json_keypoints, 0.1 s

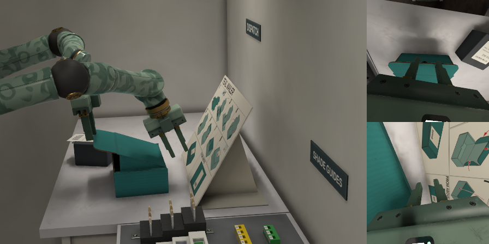R 680 -57 97, 37 -2 -93, 93 -5 37, 30. L 440 3 153, 12 0 -99, 23 97 3, 40. Base. Camera 388 -1550 610, 20 94 -27, 98 -21 -3
{"right": {"points": [635.4, -55.3, 208.7, 657.0, -55.9, 88.0, 703.4, -58.5, 106.7]}, "left": {"points": [425.5, 2.9, 272.2, 447.4, 31.8, 153.9, 433.3, -26.6, 152.3]}, "base": [0.0, 0.0, 0.000]}

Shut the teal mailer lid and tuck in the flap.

{"right": {"points": [634.5, -23.6, 173.8, 656.6, -24.0, 53.2, 702.9, -26.5, 72.1]}, "left": {"points": [425.8, 2.7, 271.9, 447.6, 31.6, 153.6, 433.5, -26.7, 152.0]}, "base": [0.0, -0.1, 0.000]}
